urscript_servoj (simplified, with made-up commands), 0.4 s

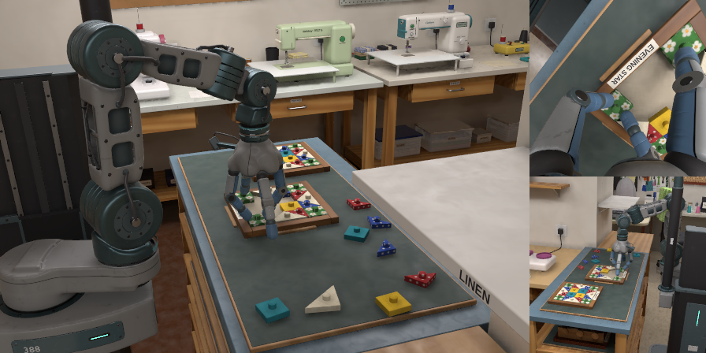R joints -74 -36 -5 122 0 63 20, 6 425 45, 0 -1 -100, -2 100 -1, 21, tips 0 -21 158, 108 0 150, 0 19 158, -107 0 151. Torso joints 499. Base. Camera 991 192 547, -89 23 -39, 26 96 -4
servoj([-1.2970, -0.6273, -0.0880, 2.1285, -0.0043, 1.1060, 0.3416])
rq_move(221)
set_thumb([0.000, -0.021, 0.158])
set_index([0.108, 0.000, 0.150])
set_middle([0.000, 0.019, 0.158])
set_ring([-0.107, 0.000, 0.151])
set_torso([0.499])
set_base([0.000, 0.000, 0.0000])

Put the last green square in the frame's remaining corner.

servoj([-1.2881, -0.6289, -0.0911, 2.1412, -0.0043, 1.0956, 0.3349])
rq_move(245)
set_thumb([0.000, -0.017, 0.156])
set_index([0.111, 0.000, 0.149])
set_middle([0.000, 0.014, 0.156])
set_ring([-0.111, 0.000, 0.148])
set_base([0.000, 0.000, -0.0003])
